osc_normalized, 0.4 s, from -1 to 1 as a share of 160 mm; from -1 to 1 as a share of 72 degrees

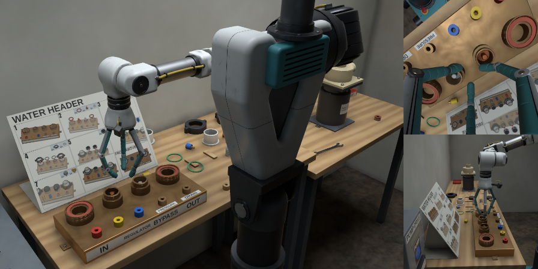R 454 73 139, 1 2 -100, 90 44 1, 37, tips 0 -25 200, 22 12 200, -21 12 199. Base. Camera -439 560 787, 67 -58 -47, -65 -76 1

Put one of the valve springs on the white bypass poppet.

[-0.035, -0.667, -0.108, -0.001, 0.004, -0.163, 0.58, 0.000, 0.000, 0.000, 0.000, 0.000, 0.000, 0.000, 0.000, 0.000, 0.000, 0.000, 0.000]
